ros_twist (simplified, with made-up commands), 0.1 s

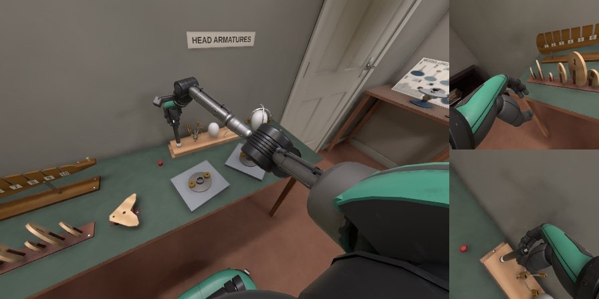R 718 -112 152, 1 0 -100, 93 36 1, 13, tips 16 31 124, 24 61 125, 6 59 125, -10 40 61, -21 40 55. L 281 577 102, 40 -3 -92, -67 -69 -27, 35, tips 15 -22 124, 24 -72 125, 6 -72 126, -10 -40 66, -22 -39 60. Base. Head -27 38. Camera 128 -39 547, 62 -36 -69, -45 -89 5

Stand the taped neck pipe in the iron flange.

right_twist: {linear: {x: -0.065, y: -0.004, z: 0.116}, angular: {x: 0.00, y: -0.01, z: 0.49}}
right_gripper: {position: 0.000}
right_thumb: {thumb_x: 0.000, thumb_y: 0.012, thumb_z: -0.006}
right_index: {index_x: 0.000, index_y: 0.000, index_z: 0.000}
right_middle: {middle_x: 0.000, middle_y: 0.000, middle_z: 0.000}
right_ring: {ring_x: 0.000, ring_y: 0.000, ring_z: 0.000}
right_little: {little_x: 0.000, little_y: 0.000, little_z: 0.000}
left_twist: {linear: {x: 0.000, y: 0.000, z: 0.000}, angular: {x: 0.00, y: 0.00, z: 0.00}}
left_gripper: {position: 0.035}
left_thumb: {thumb_x: 0.000, thumb_y: 0.000, thumb_z: 0.000}
left_index: {index_x: 0.000, index_y: 0.000, index_z: 0.000}
left_middle: {middle_x: 0.000, middle_y: 0.000, middle_z: 0.000}
left_ring: {ring_x: 0.000, ring_y: 0.000, ring_z: 0.000}
left_little: {little_x: 0.000, little_y: 0.000, little_z: 0.000}
cmd_vel: {linear: {x: 0.000, y: 0.000}, angular: {z: 0.00}}
head: {pan: 0.00, tilt: 0.00}
